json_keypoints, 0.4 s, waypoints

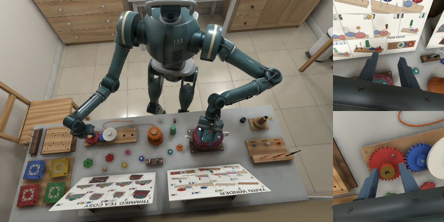R 570 -353 77, -1 0 -100, -35 94 0, 41. L 485 294 230, 71 1 -71, 1 -100 -1, 40. Base. Camera 756 190 1052, -42 -13 -90, -26 96 -2
{"right": {"points": [570.9, -353.3, 196.7, 580.2, -381.9, 76.6, 559.1, -324.8, 76.8]}, "left": {"points": [400.0, 292.7, 315.2, 485.0, 263.8, 230.3, 484.6, 323.6, 230.6]}, "base": [0.0, 0.0, 0.000]}

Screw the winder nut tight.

{"right": {"points": [570.5, -354.9, 196.7, 598.6, -364.6, 76.5, 541.1, -344.6, 76.9]}, "left": {"points": [399.8, 292.6, 315.0, 484.9, 263.8, 230.1, 484.5, 323.6, 230.4]}, "base": [-0.2, 0.1, 0.000]}
